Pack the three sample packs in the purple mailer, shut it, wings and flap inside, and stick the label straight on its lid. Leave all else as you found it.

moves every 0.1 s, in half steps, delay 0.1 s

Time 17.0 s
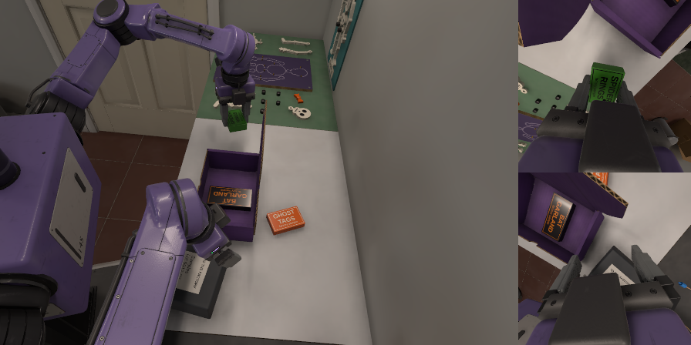C551 R491639317524593529564507423094e461596214 L490641411502600496407500464049e411591442

R630510439499440510500 L480490385500422504500
R641512458497444516500 L494502384502424504500
R641516482495444516500e591484597 L506510382502424504500
R636522507493438514500e607484628 L515516381502424504500
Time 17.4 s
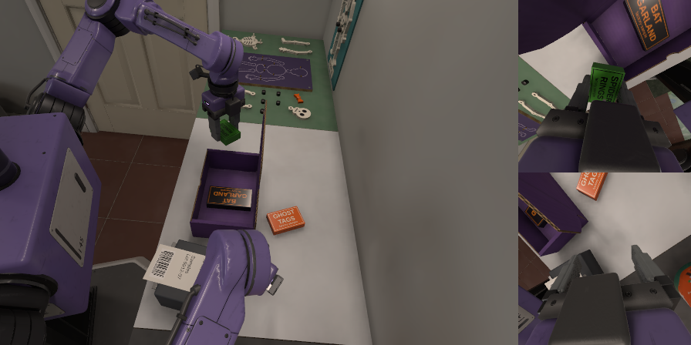C551 R508639306510593536585510449094e460605209 L486638394502600497429499430049e412582436

R616530544494434508500 L519518379502422502500
R586538583492430500500 L521520379502422502500e550468423
R548542617494432492500 L520520385502426500500e546474422
R517544637495436486500 L518516395502434500500e542480428
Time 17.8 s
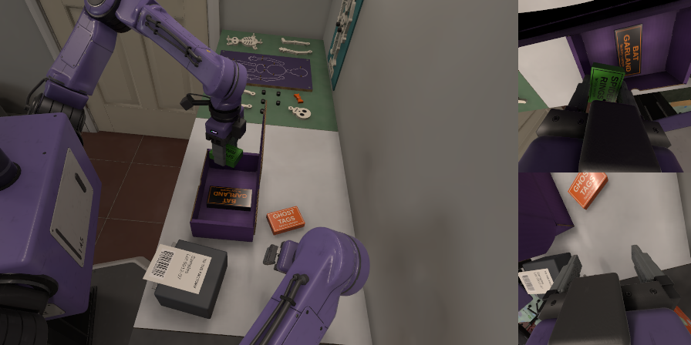C551 R527643310493594533597515479094e474604225 L488641376501600499462499407049e420574422

R496546646497440482500 L515512417502448500500e531490448
R486546649497442480500 L509508446
R480544641499446482500 L506504472500484500500
R481538625499454484500 L501502488
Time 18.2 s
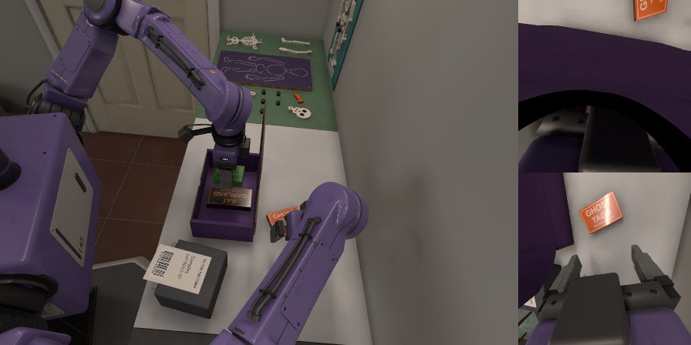C551 R530649331489596528599508512094e483605244 L491643363500600501492501400049e426570410

R483528593499466488500
R489518555e509514593
R491510524500490494500
hold
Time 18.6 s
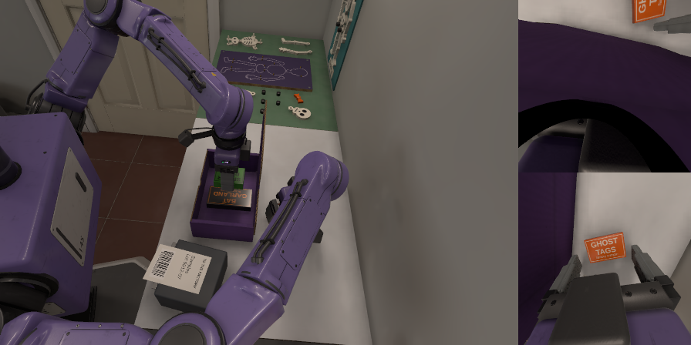C551 R528653346490596524595502531094e486606259 L491644362500600500495500400049e426570409

hold
hold
hold
R498502496
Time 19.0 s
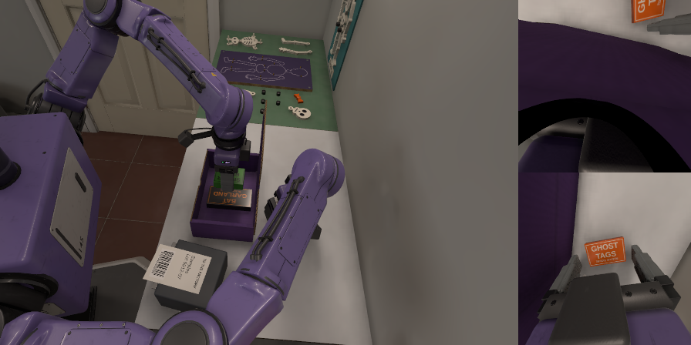C551 R528654349491597524594500534094e486607259 L491643362500600500495500400049e426570409

R498502496
L502500498
hold
hold
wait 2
